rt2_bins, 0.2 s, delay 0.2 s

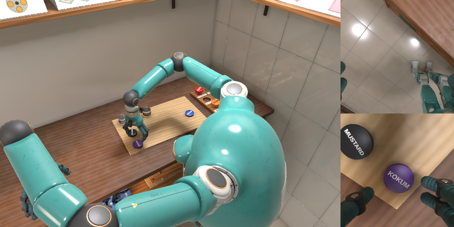R 453 -131 73, 0 0 -100, -100 -1 0, 60, tips 0 -39 145, 12 38 146, -12 38 147. L 459 368 312, 0 0 -100, 0 -100 0, 126, tips 0 75 145, 12 -74 147, -12 -74 147. Base. Camera -21 614 938, 28 -72 -64, -94 -35 -1

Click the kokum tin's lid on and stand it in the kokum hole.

0 128 128 116 128 128 128 138 128 126 129 128 129 128 128 129 128 128 128 128 128 128 128 0 128 128 128 128 128 128 128 128 128 128 128 128
